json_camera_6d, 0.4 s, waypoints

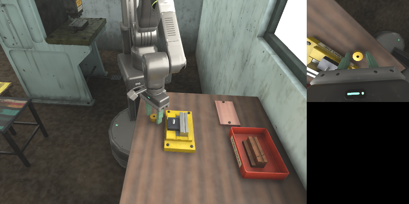R 2 55 776, 0 76 65, -65 -49 58, 50. Camera 568, 0 -76 -65
{"arm": {"position": [0.002, 0.055, 0.776], "rotation": [-0.759, 0.422, -0.497, -0.651, -0.493, 0.577], "gripper": 0.050}}

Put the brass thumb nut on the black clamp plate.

{"arm": {"position": [0.003, 0.056, 0.776], "rotation": [-0.759, 0.421, -0.497, -0.652, -0.492, 0.577], "gripper": 0.006}}
